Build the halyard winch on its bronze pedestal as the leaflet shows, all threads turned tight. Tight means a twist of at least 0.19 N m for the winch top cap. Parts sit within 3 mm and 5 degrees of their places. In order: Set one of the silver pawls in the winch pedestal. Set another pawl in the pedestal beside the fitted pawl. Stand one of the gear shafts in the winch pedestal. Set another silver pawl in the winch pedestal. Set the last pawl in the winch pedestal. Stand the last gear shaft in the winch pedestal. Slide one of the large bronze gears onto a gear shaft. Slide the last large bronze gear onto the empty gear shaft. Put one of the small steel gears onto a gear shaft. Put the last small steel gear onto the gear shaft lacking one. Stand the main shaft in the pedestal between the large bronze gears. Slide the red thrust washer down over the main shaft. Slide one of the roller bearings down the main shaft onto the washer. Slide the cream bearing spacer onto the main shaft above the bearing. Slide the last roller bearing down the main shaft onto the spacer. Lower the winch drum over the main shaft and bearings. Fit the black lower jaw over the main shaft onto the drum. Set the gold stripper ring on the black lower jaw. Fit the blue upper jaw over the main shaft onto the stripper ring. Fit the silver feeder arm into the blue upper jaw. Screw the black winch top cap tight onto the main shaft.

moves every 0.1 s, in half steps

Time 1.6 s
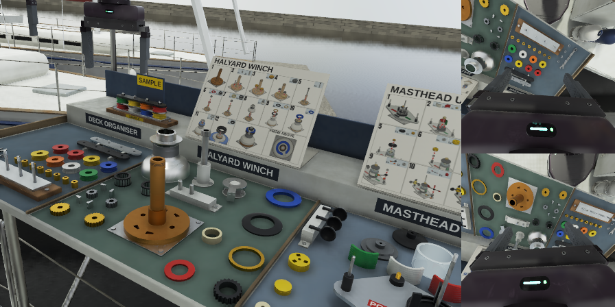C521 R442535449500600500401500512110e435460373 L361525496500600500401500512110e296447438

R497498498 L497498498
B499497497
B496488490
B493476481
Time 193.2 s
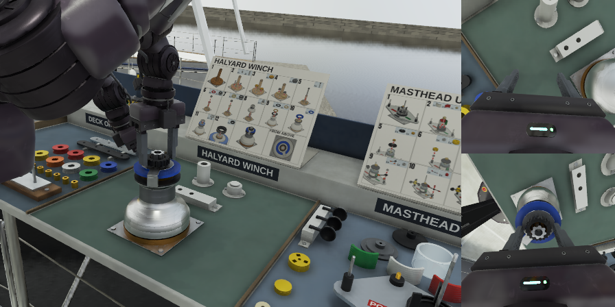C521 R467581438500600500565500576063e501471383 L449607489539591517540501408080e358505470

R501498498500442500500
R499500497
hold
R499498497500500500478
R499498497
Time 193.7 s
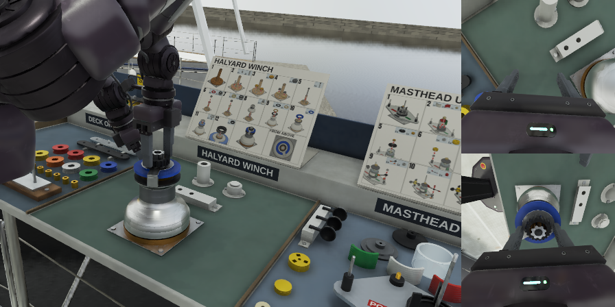C521 R467581438500600500543500590063e501471383 L449607489539591517540501408080e357505470

hold
hold
hold
hold
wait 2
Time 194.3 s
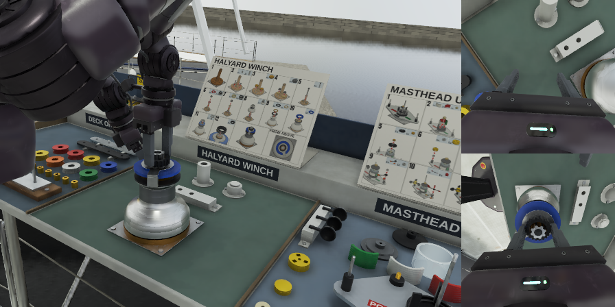C521 R467581438500600500543500590052e501471383 L449607489539591517540501408080e357505470

R499500497500546500500
R499500497500592500500
R499500497500608500500
R499500497500610500500
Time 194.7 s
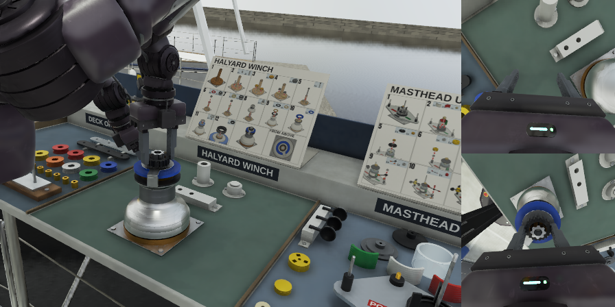C521 R467581438500600500584500555052e505476383 L449607489539591517540501408080e357505470

R499500497500610500500
R501500498500608500500
R501500498500610500500e511522504
R501500498500610500500
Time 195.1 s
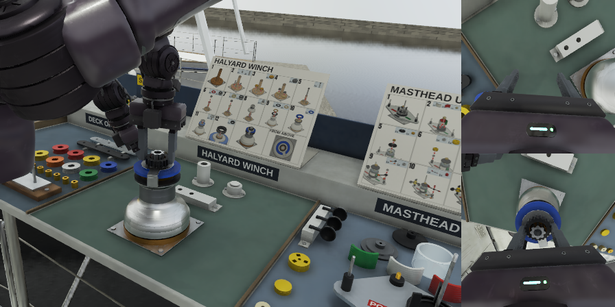C521 R467581438500600500597500475052e508481383 L449607489539591517540501408080e357505470

R502500497500608500500
R502500497500608500500
R502500497500610500500e506520506
R502500497500610500500
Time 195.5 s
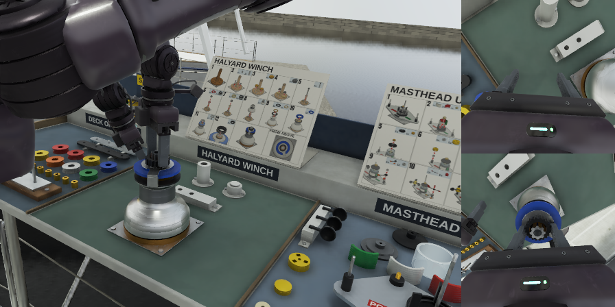C521 R466581438500600500547500412052e511486384 L449607489539591517540500408080e358505470

R502500497500608500500e498502503
R503500495500608500500
R503500495498610499500e496498502
R503500495498610499500e492494505
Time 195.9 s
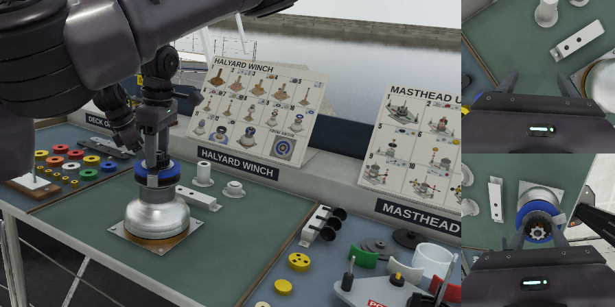C521 R466581438500600500467500406052e511487384 L449607489539591517540500408080e357505470

R503500495500610500500
R503500495500610500500e498500503
R503500495498608499500e495494504
R503500495498604499500
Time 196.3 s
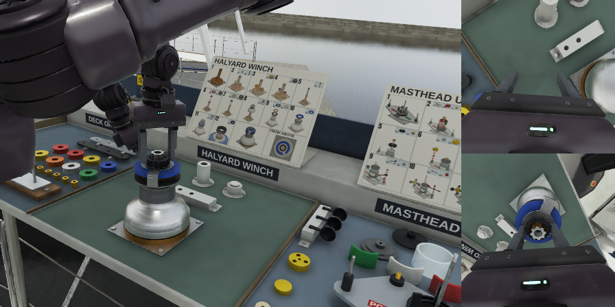C521 R467581439500600500408500461052e511487384 L449607489539591517540500408080e357505470

R501500494500584500500e496498502
R501500494500558500500
R501500494500548500500e496498502
R501500494499544502500
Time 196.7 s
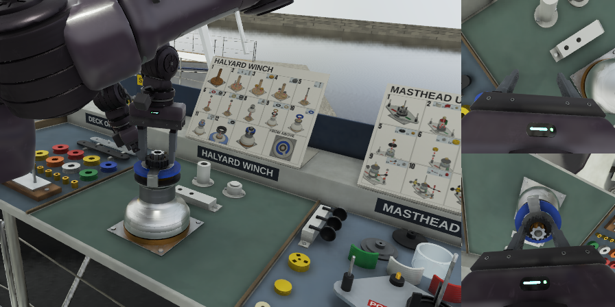C521 R467581439500600501401500511052e511487384 L449607489539591517540500408080e357505470

R501500494497528501500
hold
hold
R502500497501508498500
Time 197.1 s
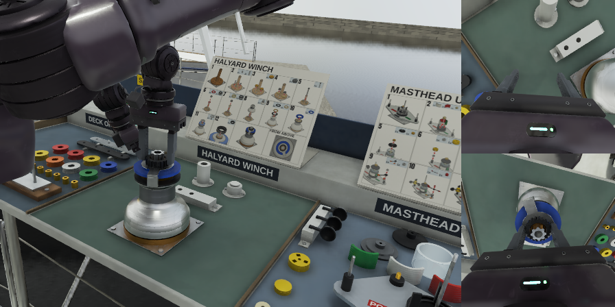C521 R467581438500600500403500523052e511487384 L449607489539591517540501408080e357505470

R502500497501514498500
R502500497500510500500
hold
hold
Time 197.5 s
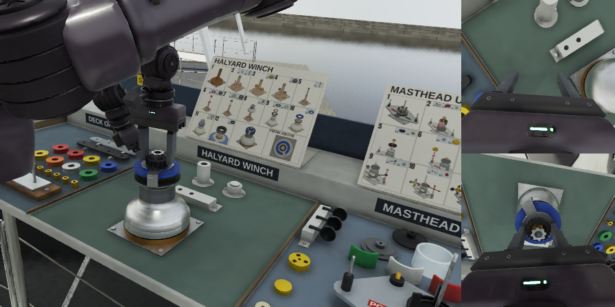C521 R467581438500600500404500529051e511488384 L449607489539591517540501408080e357505470

R502500497500510500500
R502500497500518500500
R503498499500514500500
hold
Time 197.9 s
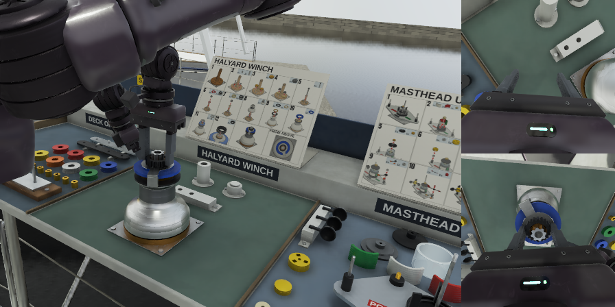C521 R466581438500600499407500536051e512488384 L449607489539591517540500408080e358505470

hold
hold
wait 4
R503498499501506498500
R503498499501508498500
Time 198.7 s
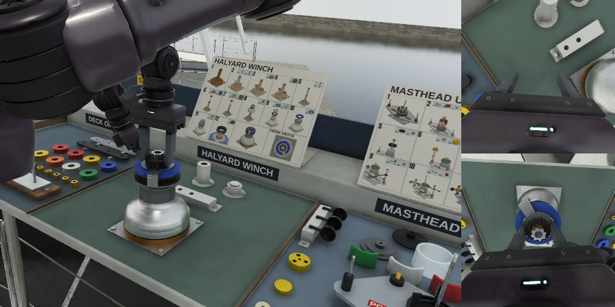C521 R466581438500600499408500538051e512488384 L449607489539591517540501408080e358505470

hold
R503498499501504498500
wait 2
R503498499501502498510
hold
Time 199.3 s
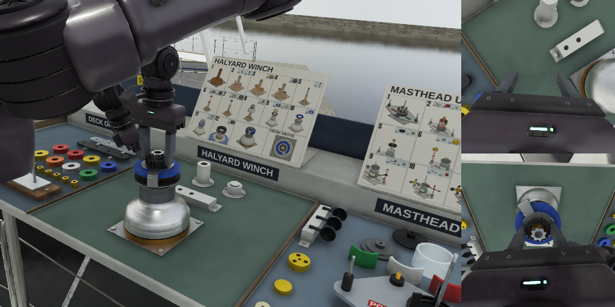C521 R466581438500600499408500540051e512488384 L449607489539591517540501408080e358505470

hold
hold
hold
hold
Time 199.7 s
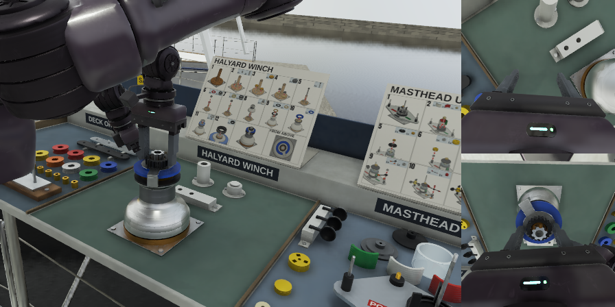C521 R467581438500600500409500540061e512488384 L449607489539591517540501408080e358505470

R498488496
R498468496
R507450488500500500524e499462478
R521440468499498502500e505448456
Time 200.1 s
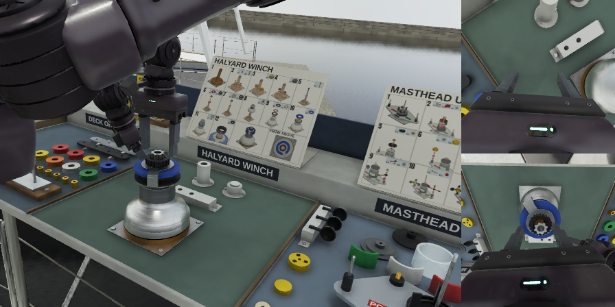C521 R468573437500600500408500540061e512484382 L449607489539591517540500408080e357505470

R535444449e517456436
R552454436e526462418
R559464432e527474416
R556472436500502500500e526492420
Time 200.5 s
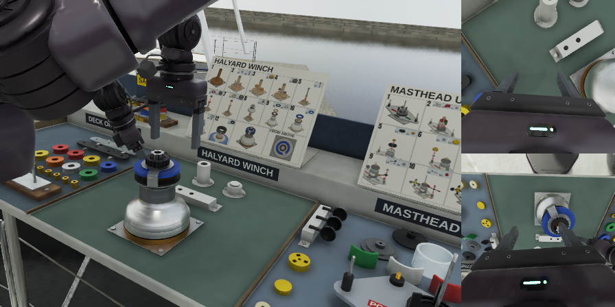C521 R479564423499600500408500540085e517476364 L449606489539591517540501408080e357505470

R539484453
R517492480
hold
hold
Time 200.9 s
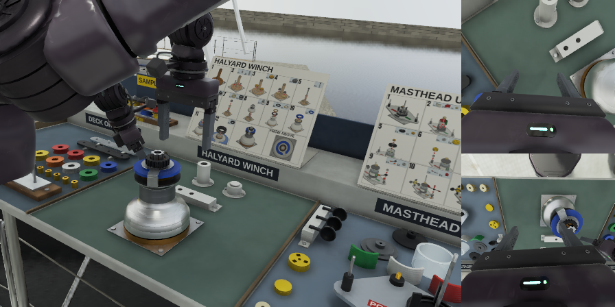C521 R483562419499600500409500540085e519476356 L449607489539591517540501408080e358505470

R497500498501500498500
hold
R499498497
hold
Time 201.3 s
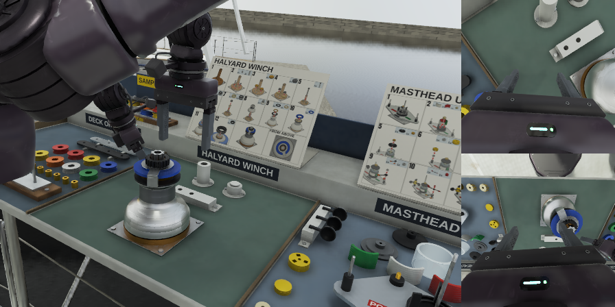C521 R483563419500600500409500540085e519476356 L449607489539591517540501408080e357505470

hold
hold
hold
hold
